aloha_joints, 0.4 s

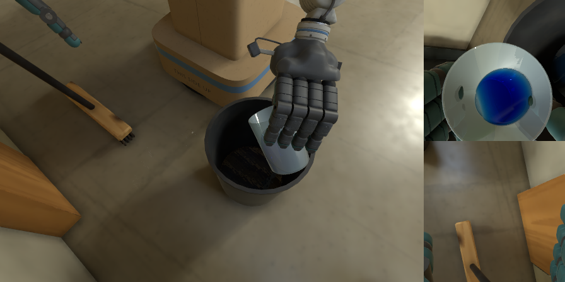R joints 53 4 105 20 -113 36, 650 -56 496, 27 31 -91, 95 -22 20, 156, tips 0 -96 181, 43 93 184, 14 93 184, -14 93 184, -43 93 184. L joints -24 59 132 -5 -49 92, 425 480 387, 68 26 -69, -51 -51 -69, 84, tips 0 59 180, 43 -51 183, 14 -51 183, -14 -51 183, -43 -51 183. Torso joints 87. Camera 706 548 833, -33 -34 -88, -63 77 -7
[-0.425, 1.027, 2.302, -0.079, -0.860, 1.607, 0.54, 0.000, 0.059, 0.180, 0.043, -0.051, 0.183, 0.014, -0.051, 0.183, -0.014, -0.051, 0.183, -0.043, -0.051, 0.183, 0.923, 0.062, 1.833, 0.342, -1.972, 0.626, 1.00, 0.000, -0.096, 0.181, 0.043, 0.093, 0.184, 0.014, 0.093, 0.184, -0.014, 0.093, 0.184, -0.043, 0.093, 0.184, 0.087]

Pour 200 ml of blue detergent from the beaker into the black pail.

[-0.439, 1.100, 2.308, -0.041, -0.853, 1.695, 0.45, 0.000, 0.037, 0.178, 0.043, -0.042, 0.183, 0.014, -0.041, 0.183, -0.014, -0.042, 0.183, -0.043, -0.042, 0.183, 0.923, 0.063, 1.833, 0.344, -1.972, 0.626, 1.00, 0.000, -0.096, 0.181, 0.043, 0.093, 0.184, 0.014, 0.093, 0.184, -0.014, 0.093, 0.184, -0.043, 0.093, 0.184, 0.087]
